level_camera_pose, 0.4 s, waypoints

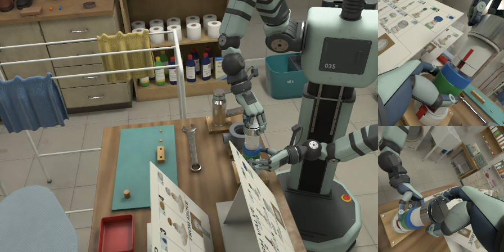R 162 733 914, 0 100 0, 49 0 -87, 55, tips 7 5 104, 21 72 105, 5 73 105, -9 36 47. L 166 860 910, -91 8 40, 41 2 91, 51, tips 15 -8 105, 20 -72 107, 7 -71 105, -9 -37 47. Base. Camera 950, -3 62 78, 100 6 0
R541683478500600500549500413055t500500500i500500500m500500500r500500500 L541715478409508540541502591051t500500500i500500500m500500500r500500500 B500500500

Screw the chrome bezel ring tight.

R540683478500600500549500413074t504491500i499510500m500509500r500499504 L541717477409509541541500591037t501460488i498510500m497522494
